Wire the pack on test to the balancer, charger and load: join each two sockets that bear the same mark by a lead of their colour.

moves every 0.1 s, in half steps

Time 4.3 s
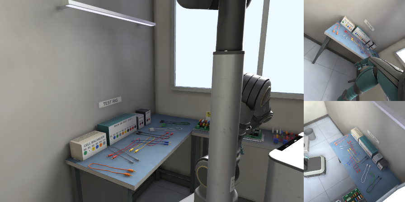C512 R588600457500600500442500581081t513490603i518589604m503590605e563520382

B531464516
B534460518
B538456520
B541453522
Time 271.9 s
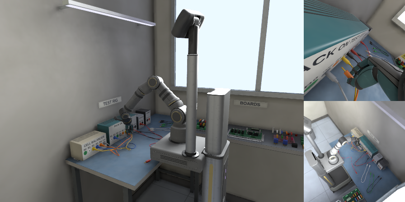C512 R452639603483599503551506586006t513531604i518551605m503547605e504537563

R511508508502510498500
Rt501514495
hold
hold
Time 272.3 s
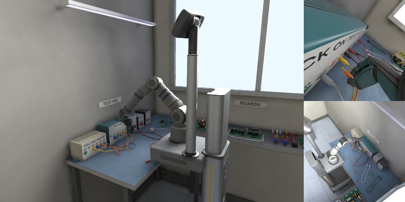C512 R454640604484599504555505584006t514531604i517551605m503547605e504539564

hold
hold
R495500503496492497500
R489500504495484493500
R487500506494478491500
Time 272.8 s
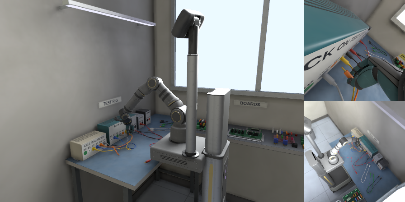C512 R453640604486599502550505586006t514531604i517551605m503547605e504539565

R487500506494478489500
R489500504495484491500
R493500503497490495500
hold
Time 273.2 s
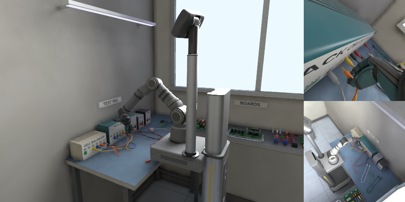C512 R451640605491600498542506591006t514531604i517551605m503547605e503540566

R500498502500498500500
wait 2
R497500504
R493500505498500498500
R490500508
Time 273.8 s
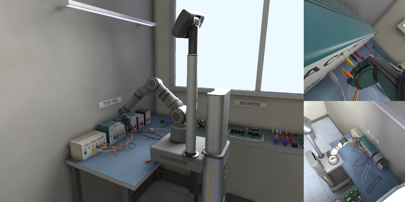C512 R451640605491600498541505591006t514531604i517551605m503547605e503540566

R488500508
R486500510
R486500508
R486500508
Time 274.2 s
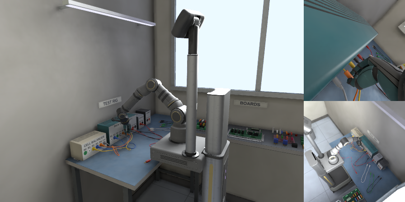C512 R449640606492600497542506591006t514531604i517551605m503547605e502542567

R491500506
R493500505
Rt501515495i500490497
Rt501517494i500489496m500493497
